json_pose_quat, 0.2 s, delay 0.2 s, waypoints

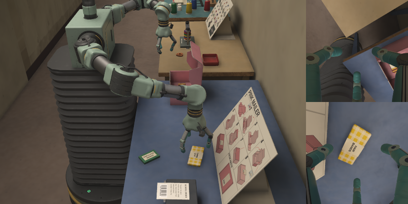R 511 -466 78, 0 0 -100, -97 24 0, 107, tips 0 -62 146, 54 31 147, -53 31 147. L 367 289 170, 0 0 -100, 100 0 0, 69, tips 0 43 144, 37 -21 144, -37 -21 144. Base. Camera 433 -1546 980, -7 84 -54, 100 6 -4
{"right": {"position": [0.511, -0.466, 0.078], "rotation": [0.000, 0.618, -0.787, -0.002], "gripper": 0.107, "thumb": [0.000, -0.062, 0.146], "index": [0.054, 0.031, 0.147], "middle": [-0.053, 0.031, 0.147]}, "left": {"position": [0.367, 0.289, 0.170], "rotation": [0.001, -0.706, -0.708, -0.001], "gripper": 0.069, "thumb": [0.000, 0.043, 0.144], "index": [0.037, -0.021, 0.144], "middle": [-0.037, -0.021, 0.144]}, "base": [0.000, 0.000, 0.000]}

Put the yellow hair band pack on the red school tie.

{"right": {"position": [0.510, -0.467, 0.038], "gripper": 0.094, "thumb": [0.000, -0.058, 0.146], "index": [0.049, 0.029, 0.147], "middle": [-0.050, 0.029, 0.147]}, "left": {"thumb": [0.000, 0.042, 0.144], "index": [0.037, -0.021, 0.145], "middle": [-0.037, -0.022, 0.144]}, "base": [0.000, 0.000, -0.001]}
